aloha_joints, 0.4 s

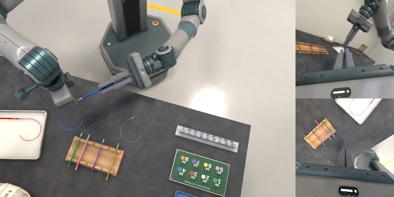R joints 101 67 -89 90 94 -102 114, 582 -522 1017, 0 0 -100, -100 0 0, 2. L joints 48 -13 -50 73 -90 39 167, 582 -407 1008, 0 -100 0, -77 0 64, 9. Torso joints 653. Camera 947 -422 1775, -31 17 -94, 48 88 0
[0.840, -0.235, -0.870, 1.271, -1.575, 0.673, 2.913, 0.07, 1.769, 1.170, -1.546, 1.576, 1.645, -1.776, 1.984, 0.02, 0.653]

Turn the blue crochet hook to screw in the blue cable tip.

[0.839, -0.237, -0.870, 1.268, -1.574, 0.672, 2.876, 0.00, 1.769, 1.170, -1.546, 1.576, 1.645, -1.776, 1.984, 0.00, 0.653]
